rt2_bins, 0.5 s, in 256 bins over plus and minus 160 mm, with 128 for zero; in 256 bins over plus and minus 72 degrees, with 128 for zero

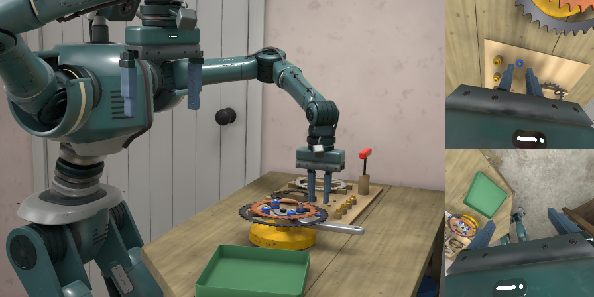R 436 -400 1205, -1 1 -100, -39 -92 0, 110. L 508 225 910, 0 0 -100, -100 0 0, 26. Base. Camera 945 -1261 1339, -42 89 -20, 90 43 1

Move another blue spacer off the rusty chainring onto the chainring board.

0 128 128 128 128 128 128 0 113 76 166 128 128 128 187 128 128 128
